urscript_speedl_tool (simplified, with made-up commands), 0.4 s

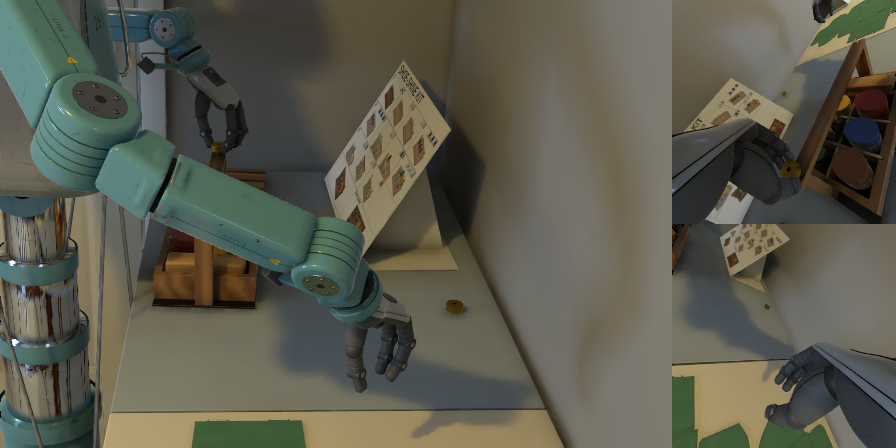R 80 666 1030, 0 100 0, 71 0 70, 29, tips 15 25 125, 24 69 125, 6 69 126. L -182 635 1729, 0 100 0, -91 0 42, 20, tips 15 -29 124, 24 -65 125, 6 -64 125. Base. Camera 800, 2 41 91, 100 -5 0

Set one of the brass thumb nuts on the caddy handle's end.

right: speedl(in_tool([0.000, 0.000, 0.000, 0.00, 0.00, 0.00]), a=5)
right: rq_move(177)
right: set_thumb([0.000, 0.000, 0.000])
right: set_index([0.000, 0.000, 0.000])
right: set_middle([0.000, 0.000, 0.000])
left: speedl(in_tool([0.001, 0.000, 0.009, 0.00, 0.00, 0.00]), a=5)
left: rq_move(195)
left: set_thumb([-0.002, 0.024, 0.006])
left: set_index([0.001, -0.017, 0.002])
left: set_middle([0.001, -0.013, 0.003])
set_base([0.000, 0.000, 0.000])
